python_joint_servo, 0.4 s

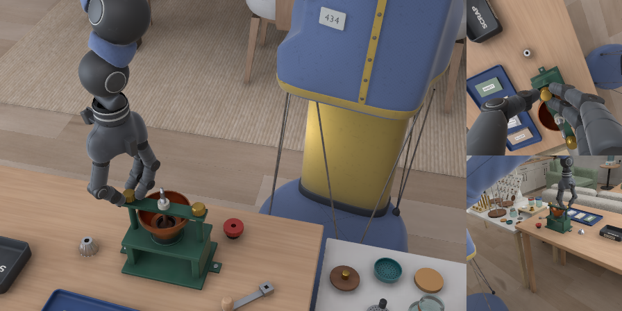R joints 131 36 -130 106 -68 27 -7, 755 -256 183, 0 0 -100, -94 34 0, 14, tips 0 -19 175, 15 18 177, -15 17 177. Torso joints 525. Camera 1332 227 925, -68 -31 -67, -41 91 0
arm.servo_j([2.278, 0.630, -2.263, 1.850, -1.195, 0.465, -0.115])
arm.gripper.move(0.014)
arm.move_thumb(0.000, -0.019, 0.175)
arm.move_index(0.015, 0.018, 0.177)
arm.move_middle(-0.015, 0.017, 0.177)
torso.move(0.525)

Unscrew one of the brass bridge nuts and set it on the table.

arm.servo_j([2.326, 0.589, -2.348, 1.856, -1.116, 0.498, -0.907])
arm.gripper.move(0.000)
arm.move_thumb(0.000, -0.011, 0.172)
arm.move_index(0.015, 0.011, 0.175)
arm.move_middle(-0.015, 0.010, 0.175)
